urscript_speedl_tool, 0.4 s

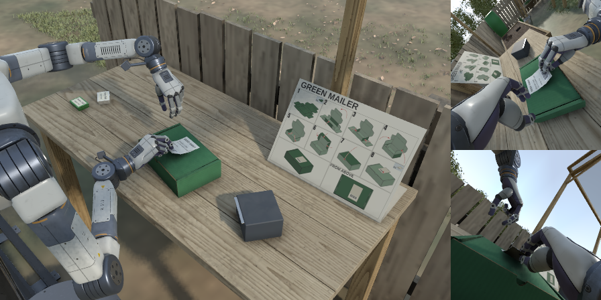R -192 851 1038, 69 50 53, 39 -87 31, 0, tips 15 41 124, 24 52 125, 6 52 125, -10 43 56, -22 42 51. L -197 800 1172, 0 100 0, -69 0 73, 34, tips 15 -22 124, 24 -71 125, 6 -71 125, -10 -40 66, -22 -39 60. Base. Camera 956, 0 64 77, 100 1 0

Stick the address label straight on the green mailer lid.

speedl(in_tool([0.000, -0.021, 0.006, 0.00, 0.00, 0.00]), a=5) # right
rq_move(255) # right
set_thumb([0.000, 0.000, 0.000]) # right
set_index([0.000, 0.000, 0.000]) # right
set_middle([0.000, 0.000, 0.000]) # right
set_ring([0.000, 0.000, 0.000]) # right
set_little([0.000, 0.000, 0.000]) # right
speedl(in_tool([0.000, 0.000, 0.000, 0.00, 0.00, 0.00]), a=5) # left
rq_move(166) # left
set_thumb([0.000, 0.000, 0.000]) # left
set_index([0.000, 0.000, 0.000]) # left
set_middle([0.000, 0.000, 0.000]) # left
set_ring([0.000, 0.000, 0.000]) # left
set_little([0.000, 0.000, 0.000]) # left
set_base([0.000, 0.000, 0.000])
